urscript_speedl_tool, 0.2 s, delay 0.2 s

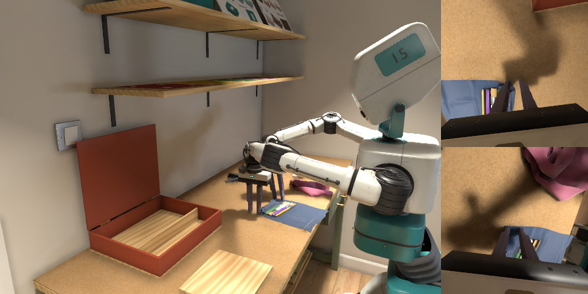R 262 578 1350, 18 98 -10, 85 -21 -49, 26. L 138 577 1214, 2 100 -2, -87 3 50, 27. Base. Camera 596, 0 25 97, 100 1 0

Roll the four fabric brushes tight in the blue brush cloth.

speedl(in_tool([0.000, -0.045, -0.005, 0.00, 0.00, 0.00]), a=5) # right
rq_move(202) # right
speedl(in_tool([0.000, 0.000, 0.000, 0.00, 0.00, 0.00]), a=5) # left
rq_move(202) # left
set_base([0.000, 0.000, 0.00])
